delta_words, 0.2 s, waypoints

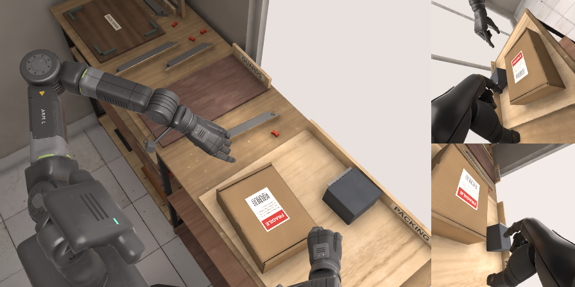R 272 994 347, 44 86 25, -13 -22 97, 53, tips 15 1 125, 15 93 125, 6 43 74, -9 40 66, -22 39 60. L 10 959 616, 38 87 31, -73 8 67, 54, tips 15 0 125, 15 -94 126, 6 -43 75, -10 -40 67, -21 -39 60. Base. Camera 1158, 0 83 55, 100 0 0

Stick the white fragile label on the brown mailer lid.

done
